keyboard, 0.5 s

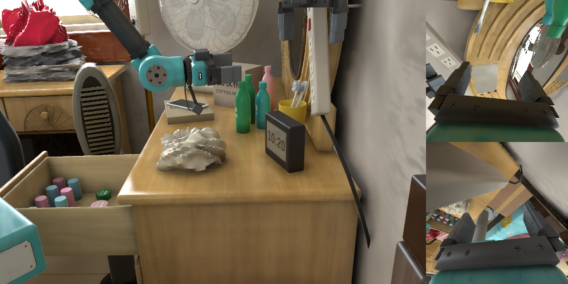R 181 90 757, 0 100 0, 73 0 -68, 94. L 37 184 971, 99 0 17, -16 -14 98, 94. Camera 1115, -2 37 93, 100 5 0

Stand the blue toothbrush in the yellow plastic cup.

esc
